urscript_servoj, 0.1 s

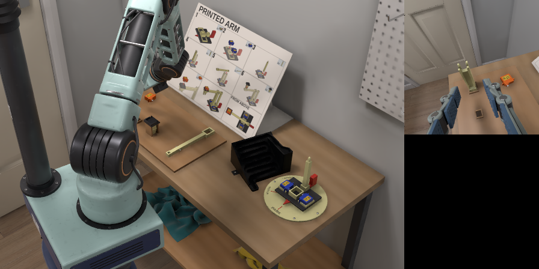R joints -41 49 5 105 -84 -33 -144, 335 538 136, -12 71 -69, 99 16 0, 46. Torso joints 424. Base. Camera -258 -858 1211, 39 66 -64, 86 -51 0
servoj([-0.7171, 0.8574, 0.0863, 1.8333, -1.4698, -0.5807, -2.5118])
rq_move(170)
set_torso([0.424])
set_base([0.000, 0.000, 0.0000])

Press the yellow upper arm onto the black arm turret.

servoj([-0.7491, 0.9027, 0.0966, 1.7719, -1.4902, -0.5636, -2.4819])
